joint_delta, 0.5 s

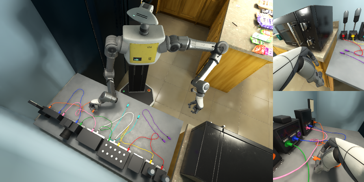R joints -5 12 -6 113 -32 -104 128, 440 -456 50, 47 -19 -86, -48 -87 -7, 0, tips 18 41 122, 19 62 123, 7 48 67, -12 47 59. L joints 6 89 -41 126 23 -32 98, 513 403 162, 10 -36 -93, -97 -26 0, 10, tips 17 -32 123, 18 -70 124, 7 -47 81, -11 -43 71. Torso joints 827. Base. Camera 880 -134 1229, -47 7 -88, 7 100 4

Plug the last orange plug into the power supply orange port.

R447490466467450537547500t507526485i505476485m500501498r500501498 L501500499500501499499501t500500500i500500500m500500500r500500500 B500500500
